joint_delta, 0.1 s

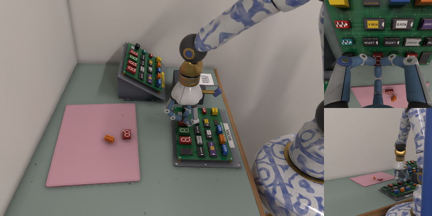R joints 11 19 -12 118 5 43 -86, 426 -142 38, 0 0 -100, 50 86 0, 12, tips 0 -15 132, 12 7 132, -12 7 132. Torso joints 483. Base. Camera 534 484 594, -5 -78 -63, -100 1 6

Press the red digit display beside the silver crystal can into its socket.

R500500500500500500500494t500503498i495497497m504498498 B500500500
